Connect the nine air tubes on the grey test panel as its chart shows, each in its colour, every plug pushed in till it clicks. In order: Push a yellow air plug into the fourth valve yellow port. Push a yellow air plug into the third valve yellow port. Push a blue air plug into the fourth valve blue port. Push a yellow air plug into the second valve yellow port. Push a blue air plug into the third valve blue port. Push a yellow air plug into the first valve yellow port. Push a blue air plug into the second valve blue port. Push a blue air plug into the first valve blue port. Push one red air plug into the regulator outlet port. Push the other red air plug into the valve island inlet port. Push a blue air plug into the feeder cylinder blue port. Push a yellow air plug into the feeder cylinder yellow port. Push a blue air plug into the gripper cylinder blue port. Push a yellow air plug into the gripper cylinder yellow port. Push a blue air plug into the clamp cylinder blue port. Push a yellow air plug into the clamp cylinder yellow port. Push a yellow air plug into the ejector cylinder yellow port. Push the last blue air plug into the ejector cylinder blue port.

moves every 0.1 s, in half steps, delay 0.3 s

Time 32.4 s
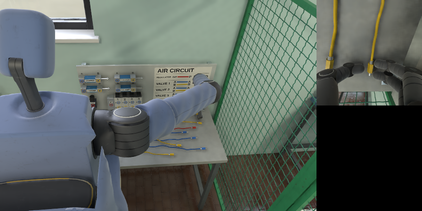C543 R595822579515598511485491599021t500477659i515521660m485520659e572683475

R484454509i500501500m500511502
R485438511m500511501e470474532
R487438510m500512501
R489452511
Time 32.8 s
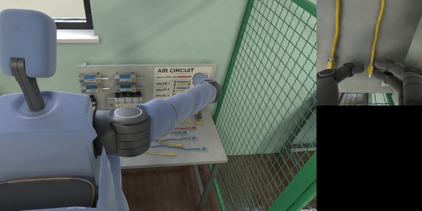C543 R594821579513599508485494599021t500477659i515522661m485520660e572683476

R490470513i500502500m500513501
hold
Rm500514501
hold
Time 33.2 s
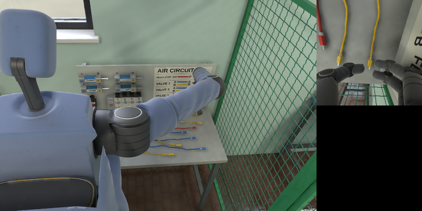C543 R593811578513599507485495599021t500477659i515521660m485519660e575676475

R490490513m500515501
R489500515i500502500
R488512518m500515502
R486524519492496501500m500515502
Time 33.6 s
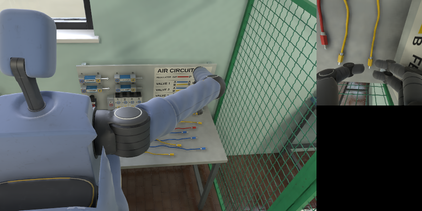C543 R593811578513599506485496599021t500477659i515522660m485520660e575675475

R484536520m500515502
R468542518i500501500
R455542517i500501500
R434544513481490506500
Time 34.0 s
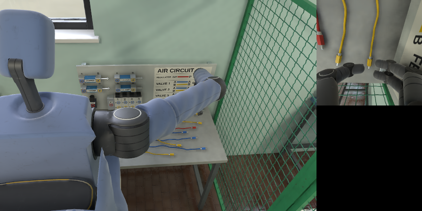C543 R595812579514598510486492599022t500477659i515522660m485522660e576677474

R409544510
R397538508m500512501
Ri500501500
hold
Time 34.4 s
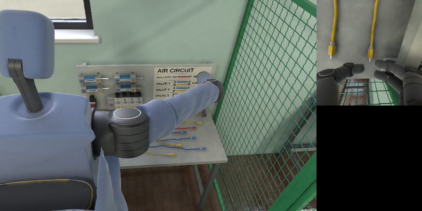C543 R604817580518598513489489599023t500477659i515522660m485523660e575681474

Rm500510500
R495496498500500500500m500510500
Rm500509500
hold
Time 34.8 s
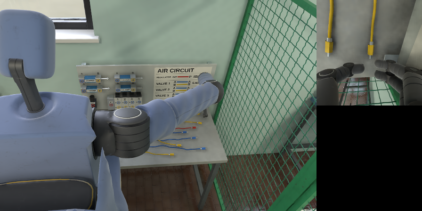C543 R606817580518597514490488599023t500477659i515521660m485524661e574682474

Ri500499500m500504501
Rm500503501
R494492502m500502501
R497488488489500500500m500501500
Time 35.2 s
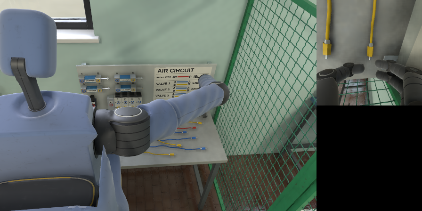C543 R605818581519597517490484598025t500477659i515523660m485527660e580680470

R497482473487500501500m500499500
R495480467488496498500m500495499
R494482470488492498500m500494499
R493486483491482499500
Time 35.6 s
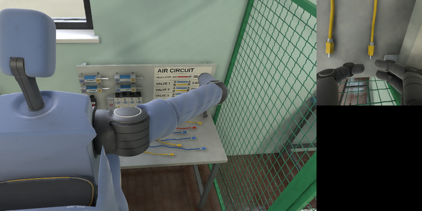C543 R605817579518597514490488599025t500477659i515522660m485528661e578680471

R496492495495472498500
R497494497495466498500
R495496498495464498500m500499500
R495494498497464499500
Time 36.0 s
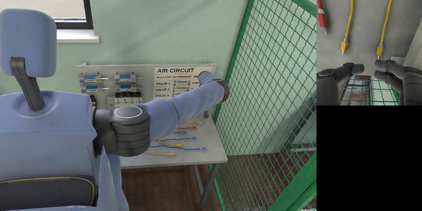C543 R605814574518598508482495598023t500477659i515522660m485523660e580677470

R495494498499464498500e498494505
R497492497498464496500
R495492498498464496500
R495494498499464498500
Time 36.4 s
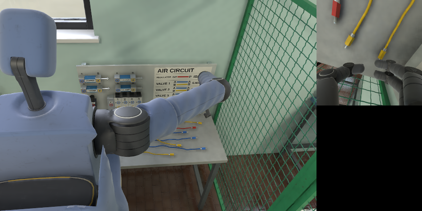C543 R604814574518598510456499590022t500477659i515522660m485522660e581675470

R493496499499464498500
R496496502499464498500
R496496506500464500500
R495496509500464500500
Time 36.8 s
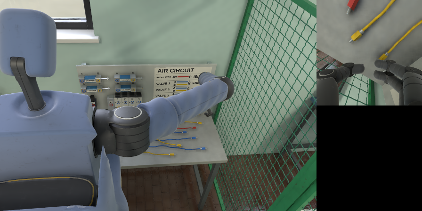C543 R603813575517598514433501574022t500477659i515522660m485522660e584672468

R496496512500464500500
R495496515501464502500e480504519
R495496515501466502500
R495496515501466502500
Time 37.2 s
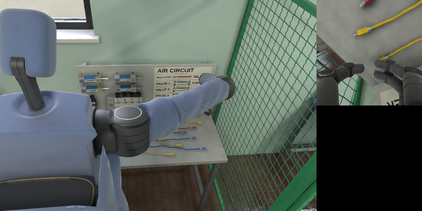C543 R603814576513598517415502552022t500477659i515522660m485522660e584671468

R495498513501464502500
R495496515501464502500
R495496515501464502500
R494498518501468502500
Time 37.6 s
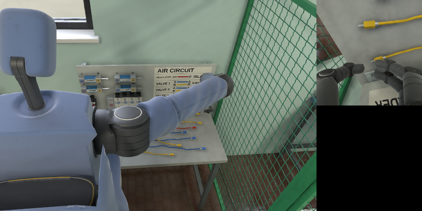C543 R602814580507598520404501527022t500477659i515522660m485522660e582670470

R492500518501474502500
R494504522502480499500
R495506524502486499500
R495502515
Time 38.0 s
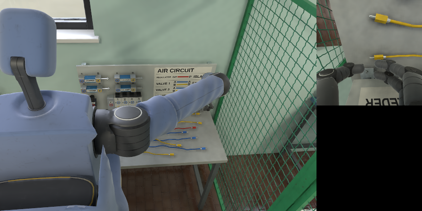C543 R601814585500598520400500500022t500477659i515522660m485522660e578671474

hold
hold
hold
R497504499504500498500
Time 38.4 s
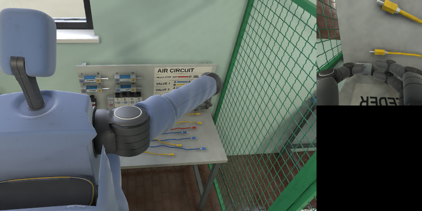C543 R600816590497598521401499488022t500477659i515522660m485522660e571675479

R496514502508500499500
R497520499
R499520492
R498512484
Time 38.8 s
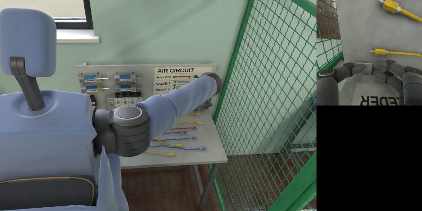C543 R600817590497598522401500489022t500477659i515522660m485522660e572675478

R501498476
R501494471
R501494471
R502496473
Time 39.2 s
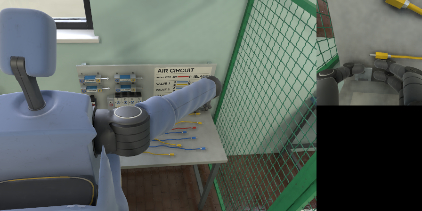C543 R600822589497597524401500489022t500477659i515522660m485522660e572678477

R499496477
hold
R498494494
hold
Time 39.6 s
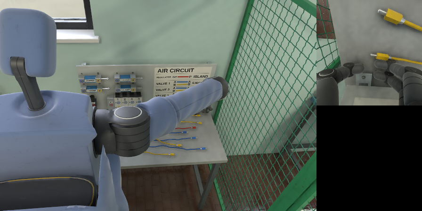C543 R601821584498597524401501489022t500477659i515522660m485522660e579675472

hold
hold
hold
R498496496
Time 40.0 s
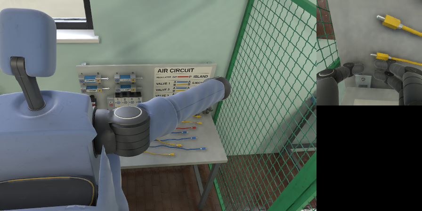C543 R601821582498597524401500489022t500477659i515522660m485522660e580674471

hold
R498496496
hold
hold
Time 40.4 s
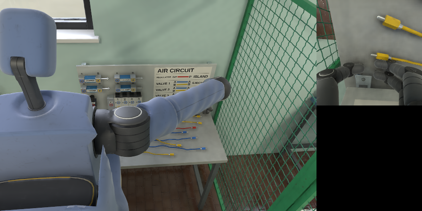C543 R601821582497597524401500489022t500477659i515522660m485522660e580674471

R498476496e494494507
R498458496500502500500
R500450494500508500500
R495452489500516500500
R494468490498524501500
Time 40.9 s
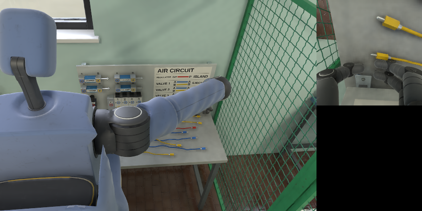C543 R601820582497597524401500489022t500477659i515522660m485522660e581673470

R494488485496532500500
R492496486497536499500
R494496485498536501500
R493496483496536502500
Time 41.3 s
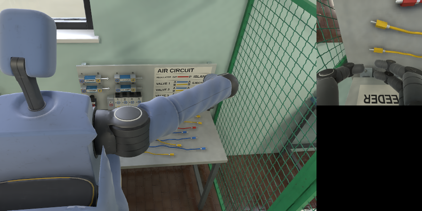C543 R601811581500597524400500501022t500477659i515522660m485522660e586667467

R493494483496536502500e486510512
R494494485497536499500
R494494485497536499500
R492496486498536501500
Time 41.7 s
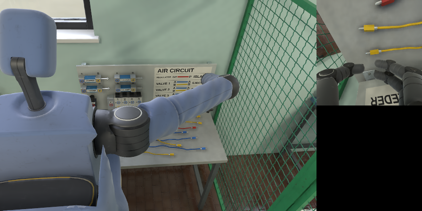C543 R600811578506598521404500528022t500477659i515522660m485522660e587668466

R494494485498536501500
R493496483496536502500
R494496485496536502500
R493494488498536501500
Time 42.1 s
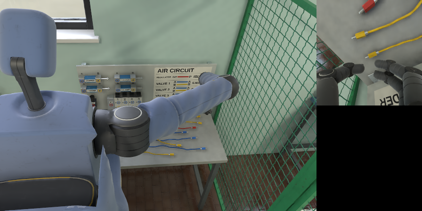C543 R599811575511598518416500554022t500477659i515522660m485522660e587668466

R491494489498536501500
R490494491499536503500e478512520
R490496496499536503500
R489494500498536501500
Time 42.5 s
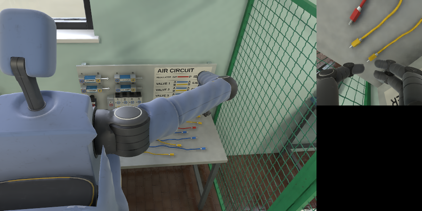C543 R598811572514598512434500576022t500477659i515522660m485522660e586670466

R487494501498536501500
R488494503499536503500
R487494505499534503500
R487494505498532501500
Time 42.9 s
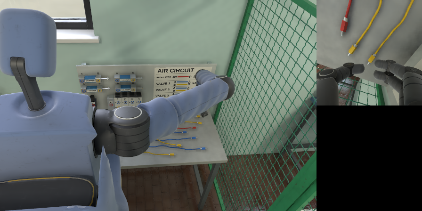C543 R596810571515599507458500591022t500477659i515522660m485522660e583672469

R486494504498530501500
R490494502500524500500
R496494500500516500500
hold
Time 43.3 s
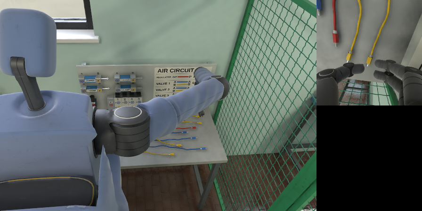C543 R594810573515599502484500599022t500477659i515522660m485522660e578674473

R497496497
hold
hold
hold
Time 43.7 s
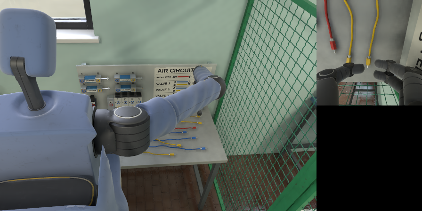C543 R593810573514599500497500600022t500477659i515522660m485522660e576676474

R497508497
R496520495
R496530495502502499500
R496532495503502501500
R498530494
R498524496
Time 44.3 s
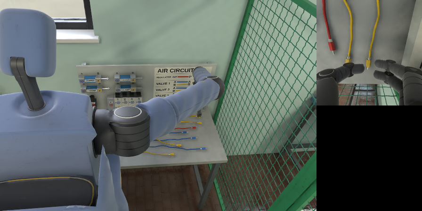C543 R592812573514599500496501600022t500477659i515522660m485522660e575678475

R497520497
R496518495
R498508496
hold
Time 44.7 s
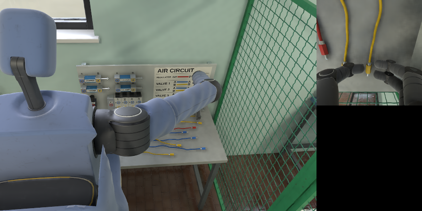C543 R592820573514599501497500600022t500477659i515522660m485522660e572682476

hold
Rt500504500i500498502m500496500
R498496496t500505500i500497502m500495500
Rm500495500
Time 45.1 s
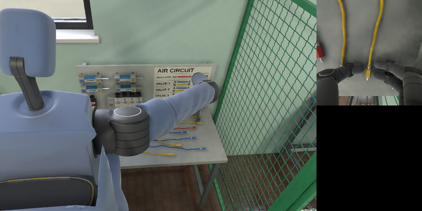C543 R592823573513599501497499600022t500477659i515521659m485522660e571684476

Rt500504500i500496501m500495500
Rt500503500i500496501m500495500
Rt500503500i500496501m500495500
Rt500498500i500496501m500499500
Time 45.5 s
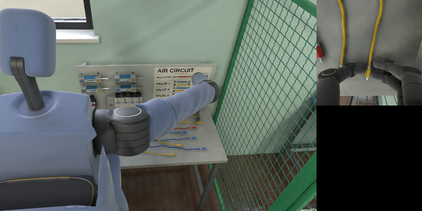C543 R592822573513599501497499600013t500482659i515518659m485517660e571684476

Ri500496501
R500498494i500495500
Ri500495501m500501500
Ri500496501
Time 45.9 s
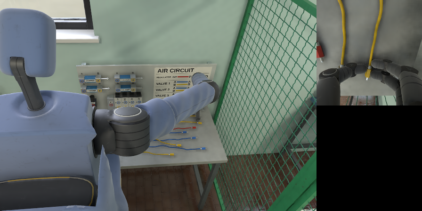C543 R592822573513599501497499600009t500482659i515513660m485514661e571684476

Ri500496501
Ri500495500
Ri500495500
Rt500502499i500498500m500499499
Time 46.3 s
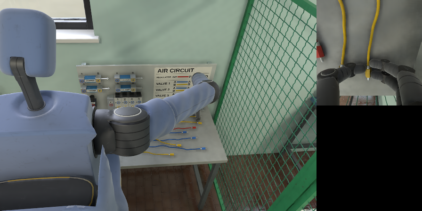C543 R592822573513599501497499600008t500481659i515509660m485515660e571684476

Rt500506498i500498499m500497499
R498496496
R498480496m500497499e491494510
R498460496m500496498e502480506
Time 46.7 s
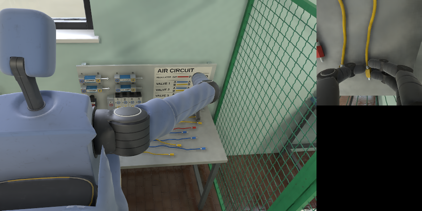C543 R592822573513599501497499600007t500480659i515506660m485515660e571684476

R498438494t500505498i500497498
R497426493499496498500i500496498m500495498
R499420492499492498500t500505497
R496418491499490498500t500506497i500495497m500494497
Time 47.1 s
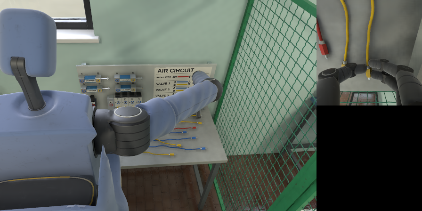C543 R592817573514599501497499600006t500483659i515507661m485515661e573681475

R496412486500482494500
R497406482499474492500t500506497i500494497m500494497e532446478
R497404477499470492500t500507497m500493497e534444473
R496406476501468493500t500507496i500493496
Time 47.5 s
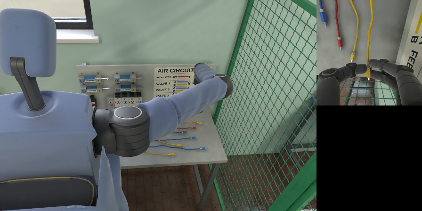C543 R592800572516599503490499600005t500483658i515507661m485514661e582671470

R496410476501466493500t500508496m500492496
R497410477502466490500
R495412478503466492500t500509496i500492496
R494412476503466492500
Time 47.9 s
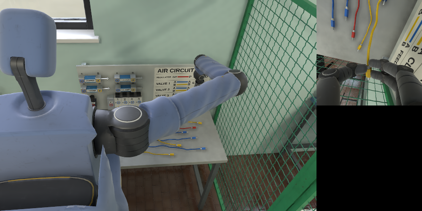C543 R592779567521597509467499594004t500484658i515507661m485514661e593658461

R496412476503466492500t500509495i500491495m500491495e532468452
R497412477503466492500e532468452
R496410476506466493500t500510495i500490494m500490495e531474444
R496412476506466493500
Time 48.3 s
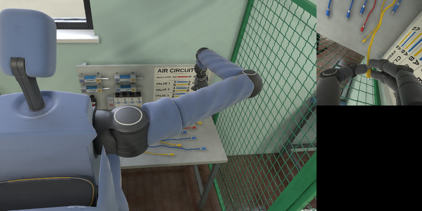C543 R592760563525595518443499582003t500485658i515508661m485514661e602650449

R497410477507468495500t500511494i500489493m500489494
R497412477507468495500
R499412477507466495500t500512494i500488493m500488494
R497412477507466495500
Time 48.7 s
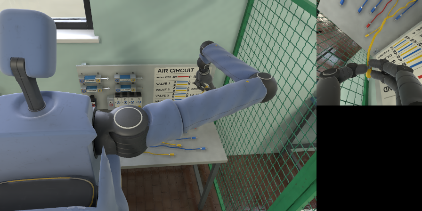C543 R591740558524593529423499564003t500485658i515507661m485514661e610643436

R497412477507466497500t500513493i500488492m500487493
R496412476509466496500
R497412477510466498500t500514492i500487492m500486492
R497410477508466499500
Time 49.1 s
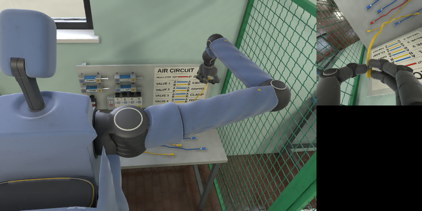C543 R591721553518590540409500541003t500485658i515507661m485514661e616641421

R499410477508466499500t500515491i500486491m500485492
R500412478509468501500
R498420479509470501500
R499428481509472501500t500516490i500485490m500484491
